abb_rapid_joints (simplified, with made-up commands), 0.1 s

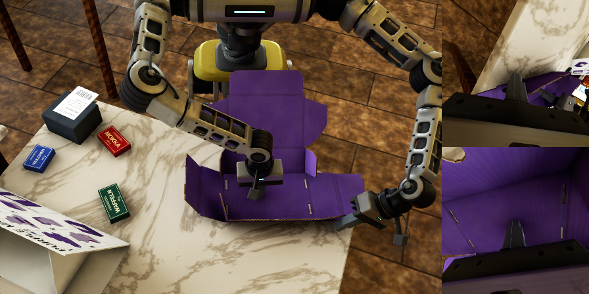R joints 87 6 -117 87 -91 57 82, 400 37 15, 0 10 -99, 1 -99 -10, 0. L joints 68 49 -92 67 -52 60 0, 504 227 30, 1 -65 -76, 0 -76 65, 0. Torso joints 423. Base. Camera 984 -91 987, -61 2 -80, 1 100 2
T_ROB_R: MoveAbsJ [87.5,5.8,-116.9,87.3,-90.7,56.9,81.7], v10, fine, tool0;
T_ROB_R: g_MoveTo 0.0;
T_ROB_L: MoveAbsJ [68.4,49.0,-91.6,67.2,-52.1,60.3,-0.1], v10, fine, tool0;
T_ROB_L: g_MoveTo 0.0;
Set_torso [422.6];
Set_base [0.0,0.0,0.0];

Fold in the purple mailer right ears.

T_ROB_R: MoveAbsJ [86.3,5.5,-117.6,86.3,-91.2,56.1,81.2], v60, fine, tool0;
T_ROB_L: MoveAbsJ [67.1,55.1,-91.4,77.3,-51.9,57.0,2.3], v500, fine, tool0;
T_ROB_L: g_MoveTo 0.3;
Set_torso [421.8];
Set_base [-0.1,0.0,0.0];
